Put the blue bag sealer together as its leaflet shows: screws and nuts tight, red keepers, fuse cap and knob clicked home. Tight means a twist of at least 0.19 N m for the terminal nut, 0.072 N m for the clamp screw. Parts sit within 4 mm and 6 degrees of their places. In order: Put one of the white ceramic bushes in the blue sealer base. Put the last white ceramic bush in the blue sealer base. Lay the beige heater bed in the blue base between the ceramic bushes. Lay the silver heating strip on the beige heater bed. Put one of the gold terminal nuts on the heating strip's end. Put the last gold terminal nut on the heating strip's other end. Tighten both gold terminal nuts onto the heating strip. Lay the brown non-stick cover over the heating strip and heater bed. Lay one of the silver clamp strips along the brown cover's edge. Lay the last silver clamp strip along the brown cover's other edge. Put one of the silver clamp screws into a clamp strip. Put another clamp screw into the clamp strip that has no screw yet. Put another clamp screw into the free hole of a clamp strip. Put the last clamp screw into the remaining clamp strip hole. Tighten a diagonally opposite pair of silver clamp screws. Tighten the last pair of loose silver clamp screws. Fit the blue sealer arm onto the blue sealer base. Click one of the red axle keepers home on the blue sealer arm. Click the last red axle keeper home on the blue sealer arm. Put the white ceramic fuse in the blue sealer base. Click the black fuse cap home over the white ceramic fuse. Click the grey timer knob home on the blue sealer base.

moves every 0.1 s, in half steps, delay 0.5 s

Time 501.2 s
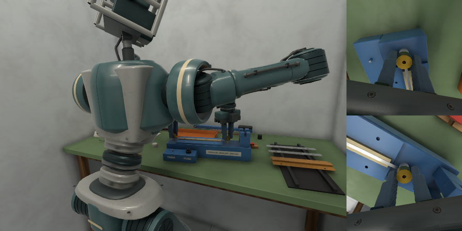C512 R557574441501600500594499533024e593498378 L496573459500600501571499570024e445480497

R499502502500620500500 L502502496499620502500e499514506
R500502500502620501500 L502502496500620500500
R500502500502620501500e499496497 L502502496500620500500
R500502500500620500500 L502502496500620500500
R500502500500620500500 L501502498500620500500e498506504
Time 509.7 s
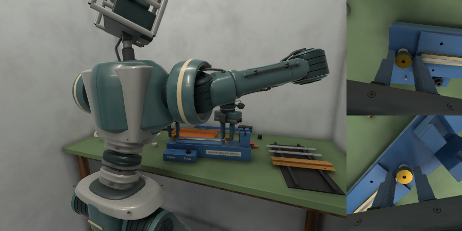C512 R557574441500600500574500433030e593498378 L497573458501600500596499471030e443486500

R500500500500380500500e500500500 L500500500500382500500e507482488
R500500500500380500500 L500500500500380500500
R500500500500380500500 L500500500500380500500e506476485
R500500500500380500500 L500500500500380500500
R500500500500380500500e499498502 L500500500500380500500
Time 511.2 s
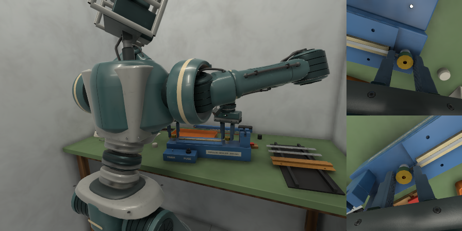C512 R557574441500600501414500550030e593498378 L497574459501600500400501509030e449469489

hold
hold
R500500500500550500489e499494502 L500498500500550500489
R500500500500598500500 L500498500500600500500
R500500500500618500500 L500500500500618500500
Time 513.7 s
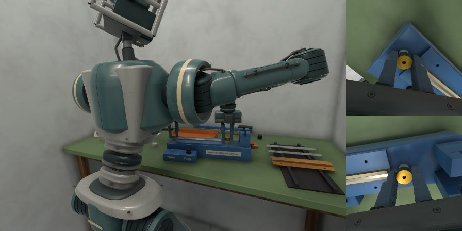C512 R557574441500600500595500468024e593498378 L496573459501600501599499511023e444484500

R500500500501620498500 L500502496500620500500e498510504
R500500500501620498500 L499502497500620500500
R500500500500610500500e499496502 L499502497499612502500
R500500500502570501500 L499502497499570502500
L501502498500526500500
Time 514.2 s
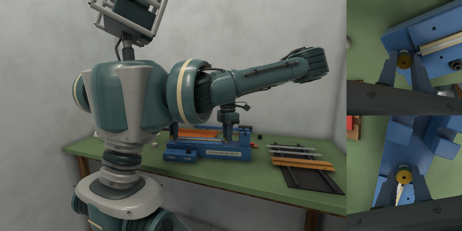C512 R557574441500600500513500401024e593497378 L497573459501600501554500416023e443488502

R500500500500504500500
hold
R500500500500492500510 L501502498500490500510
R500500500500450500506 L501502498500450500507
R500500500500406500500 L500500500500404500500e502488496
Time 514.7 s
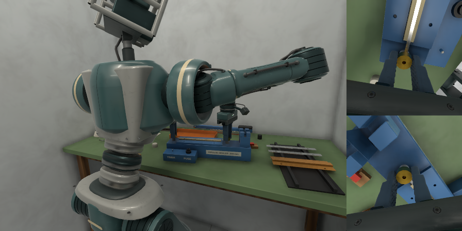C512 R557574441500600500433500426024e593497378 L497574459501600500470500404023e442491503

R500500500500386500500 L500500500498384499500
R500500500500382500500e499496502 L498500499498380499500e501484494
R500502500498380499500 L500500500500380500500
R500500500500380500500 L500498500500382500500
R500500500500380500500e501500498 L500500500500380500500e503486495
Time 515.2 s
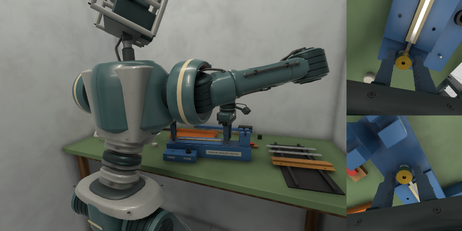C512 R557574441500600500453500412030e593498378 L497574459501600500494500400030e442491502

R500500500500380500500 L500500500500380500500
R500500500500380500500 L500500500500382500500
R500500500500382500500e500500500 L499500502500380500500e502484492
R500500500500382500500 L500500500500380500500
R500500500500380500500 L500500500498380499500
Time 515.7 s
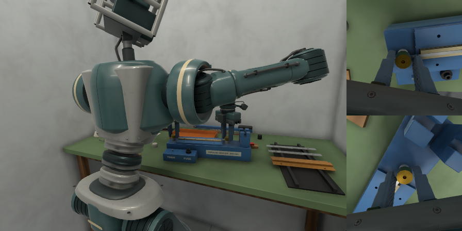C512 R557575441500600500558500418030e593498378 L497574459501600500587499451030e443487501

R500500500500380500500e500500500 L500500500500380500500e505480491
R500500500500380500500 L500500500500380500500
R500500500500380500500 L500500500501382498500
R500500500500380500500e500498500 L500500500500382500500e509478484
R502500501500380500500 L500500500500380500500
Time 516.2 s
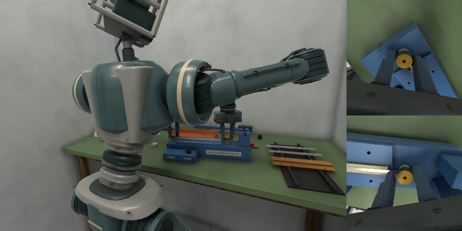C512 R557575441500600500599500516030e593498378 L497574459500600500583499556030e444483499

R500500500500382500500 L500500500500380500500
R500500500498382499500e501500503 L500500500500380500500
R500500500500380500500 L500500500500380500500
R500500500500380500500 L500500500500382500500e512472475
R500500500500380500500e499500502 L500500500500382500500
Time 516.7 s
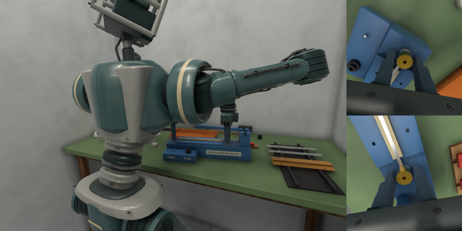C512 R557575441500600500539500592030e593498378 L497574459500600500497500600030e446478496

R500500500500380500500 L500498500500380500500
R500500500500382500500 L500500500500380500500
R500500500498382499500e500496500 L500500500500382500500
R500500500498388499500 L500500500500390500500
R500500500500430500500 L498500499500430500500
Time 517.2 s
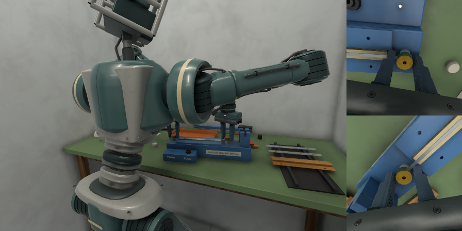C512 R557575441500600500427500568030e593499378 L497574459500600500405500531030e448471491

R500500500500474500500 L500500500500474500500
R500500500500496500500 L500500500
hold
hold
hold
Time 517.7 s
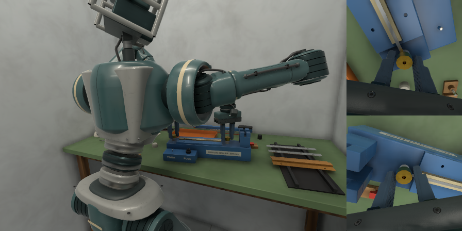C512 R557575441500600500404500471030e593499378 L497574459501600500426501433030e452464483

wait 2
R499500497
hold
R500500500
hold
R500500500500526500489 L500500500500526500489
R500500500500574500500e499496502 L500500500500574500500
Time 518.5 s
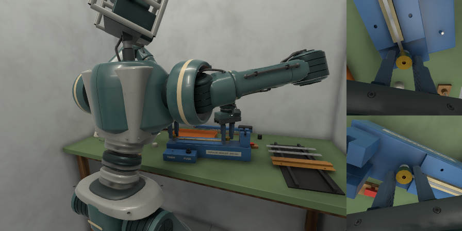C512 R557575441500600500406500467030e593499378 L497574459501600500429500430030e452463482

R500500500500608500500 L500500500500608500500
R499500502500618500500 L500500500500618500500
R499500502500620500500e501496498 L500500500500620500500
R500500500502620501494 L502500501500620500495
R500500500500620500500 L502500501500620500500e492524523
R500500500500618500500 L502500501500618500500
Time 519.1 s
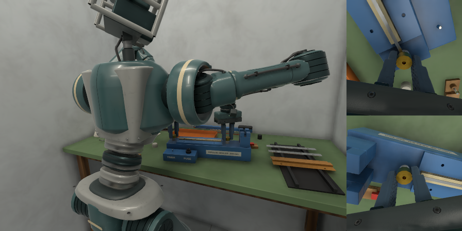C512 R557575441500600500400500491024e593499378 L497574458501600500414500450023e451465484

R500500500500620500500 L502500501500618500500
R500500500500620500500e499500502 L503500499500620500500
R500500500501620498500 L504500500500620500500
R500500500501620498500 L504500500500620500500e497518510
R500500500502620501500e498494499 L504500497498620499500
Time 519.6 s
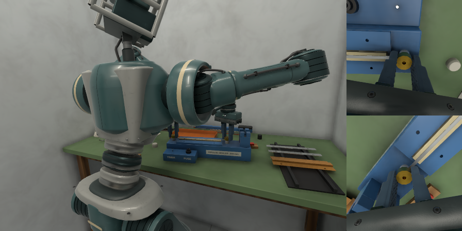C512 R557575441500600500448500585023e593498378 L496574459500600500416500555023e448473492

R500500500502620501500 L504500497498620499500
R500500500500618500500 L504500497498620499500
R500500500500620500500 L504500497498620499500e498518508
R500500500500620500500 L504500497498620499500
R500500500500620500500 L503500495498620499500
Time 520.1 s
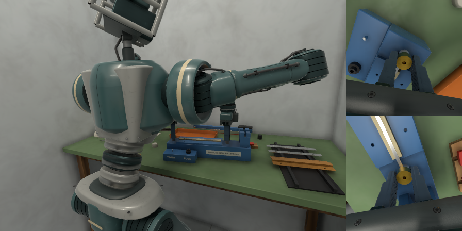C512 R557575441500600500553500585023e593499378 L496574459500600501512499599023e446479497

R498500499500620500500e500496500 L503500495500620500500e499514506
R498500499500618500500 L503500495500620500500
R498500499500618500500 L502500496499620502500
R498502499500620500500e499498502 L500500496497620501500e498510504
R498502499500620500500 L500500496497620501500
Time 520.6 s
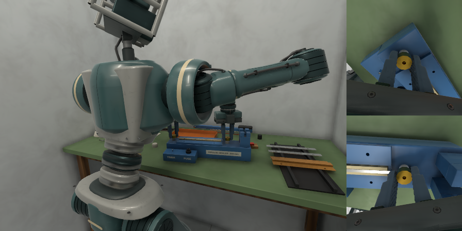C512 R557575441500600500599500489023e593498378 L496574459501600501594499533023e444484500

R498502499500620500500 L500500496500620500500
R498502499500620500500e500498500 L500500496500620500500
R498502499502620501500 L499500497500618500500
R498502499502592501500 L499500497500592500500e499504502
R497502501500544500500 L499500497500546500500
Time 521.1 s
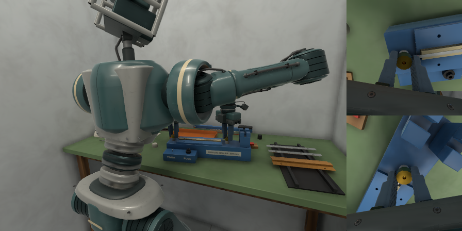C512 R558575441500600500534500406023e593498378 L497574459501600500571500430023e443488501

R499502502500512500500
hold
R500500500500500500500
R500500500500474500510 L501500498499474502510
R500500500500428500507 L500500500499430502507
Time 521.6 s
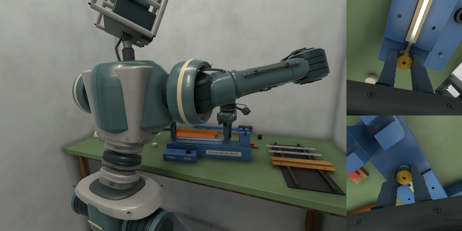C512 R558575441500600501436500423023e593498378 L497574459501600500476500403023e442491503

R501500498500398500500e499496502 L500500500500398500500e503488495
R500500500500388500500 L500500500500388500500
R500500500500386500500 L500500500500386500500
R500502500500386500500 L500500500500386500500e503488495
R500500500500386500500e499498502 L500500500500386500500
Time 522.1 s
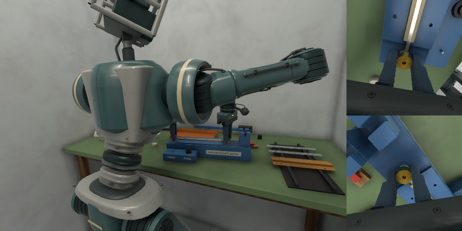C512 R557575441500600500438500422028e593498378 L497574459501600500477500403027e442491503

R500500500500386500500 L500500500500386500500
R500500500501388498500 L500500500500386500500
R500500500500388500500e500498500 L500500500500386500500e503486495
R500500500500386500500 L500500500501386498500
R502500501500386500500 L499500502501388498500
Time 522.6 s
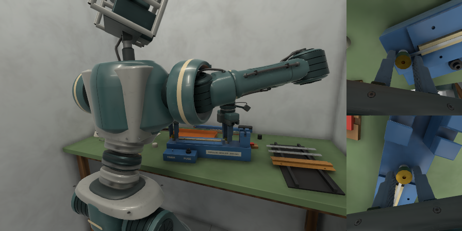C512 R557575441500600500533500406030e593498378 L497574459501600500570499429030e443488501

R501500498500386500500e500500500 L500500500500388500500e502484492
R500500500500386500500 L500500500500386500500
R500500500500386500500 L500500500500386500500
R500500500500388500500e500498500 L498500499498386499500e507482488
R500500500500388500500 L500500500500386500500
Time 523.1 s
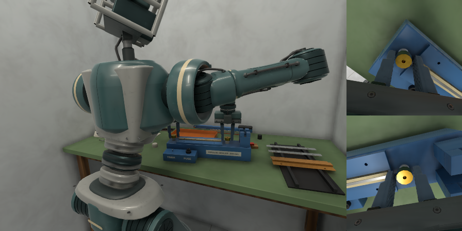C512 R557575441500600500599500483030e593498378 L497574459501600501596499527030e444484500

R500498500500386500500 L500500500500388500500
R500500500500386500500 L500500500500388500500
R500500500500386500500e499498502 L500500500500386500500e507476483
R500500500500386500500 L500500500500386500500
R500500500500386500500 L500498500500386500500
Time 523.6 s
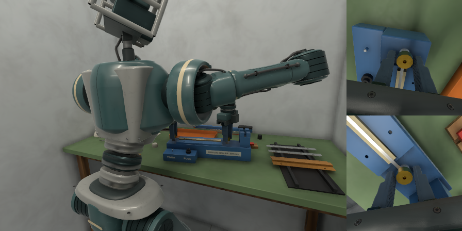C512 R557575441500600500571500570030e593498378 L497574459500600500534500594030e445480497

R500500500498412499500 L500500500500412500500
R500500500500458500500e498494504 L500500500500458500500
R500500500500490500500
hold
L500500500500500500500
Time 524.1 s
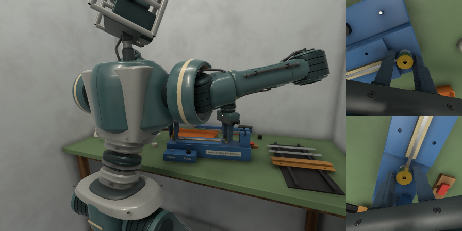C512 R557575441500600501463499593030e593499378 L497574459500600500427500569030e447475494

hold
hold
R500500500500546500482 L500500500500548500482
R500500500500594500500 L500500500500594500500
R500500500500612500500 L500500500500612500500e494520515
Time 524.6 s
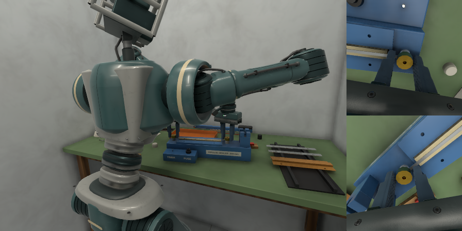C512 R557575441500600500430500571030e593498378 L497574459500600500406500535030e448472492

R500500500500614500500 L503500499501614498500
R500500500500614500500e499496502 L503500499500614500500
R500500500500614500500 L503500499500614500500
R500500500500614500500 L503500499500614500500
R500500500501614498500e500498500 L503500499498614499500e495516509
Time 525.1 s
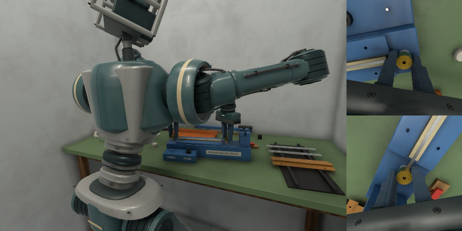C512 R557575441500600500458500591024e593499378 L496574459500600500423500564024e447475494

R500500500501612498500 L503500499498612499500
R500500500500614500500e500496500 L504500497498614499500
R500500500500614500500 L504500497498614499500
R500500500500614500500 L502500496498614499500
R500500500501614498500e500498500 L502500496500614500500e499514506
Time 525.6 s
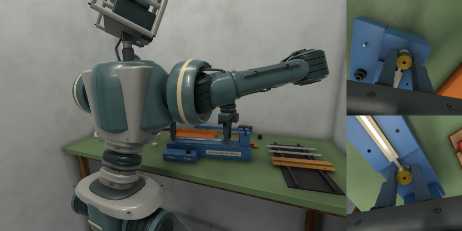C512 R557575441500600500567500575024e593499378 L496574459500600501528499596024e445480498

R500500500501614498500 L502500496500614500500
R500500500500614500500e499496502 L502500496498614499500e497510505
R498500499500614500500 L502500496497614501500
R498500499500614500500 L502500496500614500500
R500500500500614500500e500498500 L502500496500614500500
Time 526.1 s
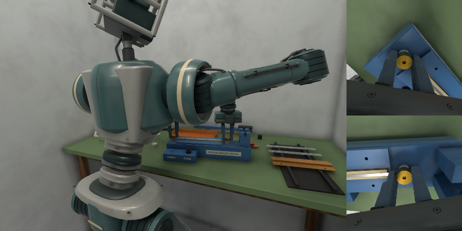C512 R557575441500600500598500478024e593498378 L496574459501600501597499522024e444485500

R502500501500614500500 L503500499500616500500
R500500500500614500500 L501500498500616500500e499508502
R500500500500616500500 L501500498500614500500
R500500500500608500500e498496504 L501500498500608500500
R500500500500568500500 L501500498500570500500
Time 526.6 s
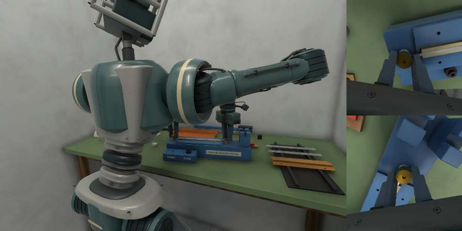C512 R557575441500600500530500404024e593498378 L496574459501600501568500427024e443488502

R500500500500526500500
hold
hold
hold
hold
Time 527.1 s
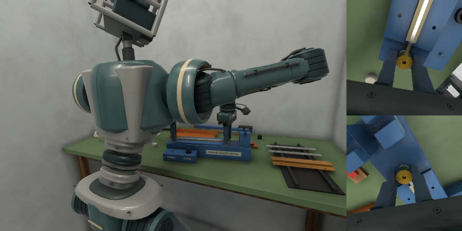C512 R557575441500600500436500423024e593498378 L497574459501600500475500403025e442491503

R500500500500452500510
R500500500500402500507
R500500500500384500500e500498500
R500500500500384500500
R500500500500384500500
R501500498500390500500e499502502
R501500498501430498500
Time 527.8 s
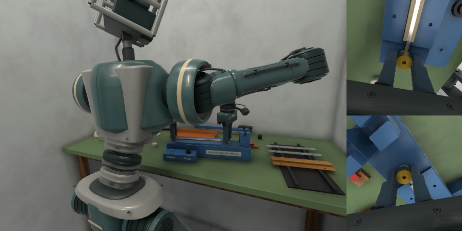C512 R557575441500600500443500418027e593498378 L497574459501600500471501404024e442491503

R500500500
R500500500500496500500
hold
R500500500
R500500500500510500482
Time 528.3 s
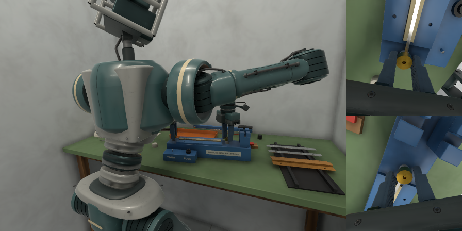C512 R557575441500600500544500410030e593498378 L497574459501600500471501404024e442491503

R500500500500550500500
R500500500500592500500e498498504
R500500500500612500500
R500500500500618500500
R500500500500618500500e500496500
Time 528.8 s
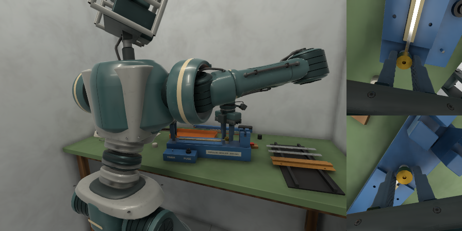C512 R557575441500600500554500416030e593498378 L497574459501600500471501404024e442491503

R500500500500610500500
R500500500500570500500
R500500500500528500500
hold
hold
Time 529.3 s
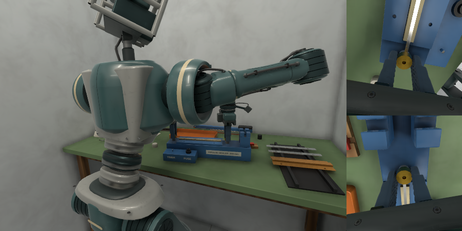C512 R557575441500600500479500402024e593498378 L497574459501600500471501404024e442491503

R500500500500450500510
R500500500500402500507e500498500
R500500500500384500500
R500498500500384500500
R500500500500382500500e499500502
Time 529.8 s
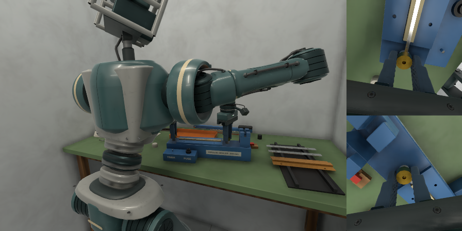C512 R557575441500600500432500427023e593498378 L497574459501600500471501404024e442491503

R500500500500390500500
R500500500500432500500
R500500500500476500500
hold
hold
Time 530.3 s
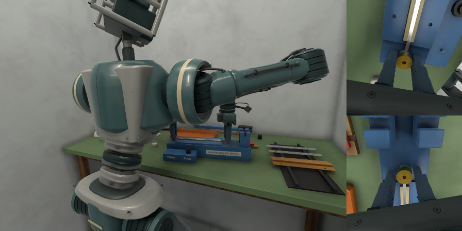C512 R557575441500600500504500400030e593498378 L497574459501600500471501404024e442491503

R501500498500548500482
R499500497500598500500e499494497
R498500499500616500500
R500498500500616500500
R500500500500618500500
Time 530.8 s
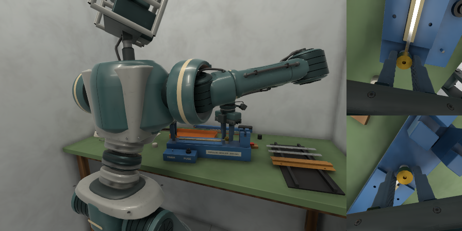C512 R557575441500600500554500416030e593498378 L497574459501600500471501404024e442491503

R500500500500612500500e500494500
R500500500500570500500
R500500500500526500500
hold
hold
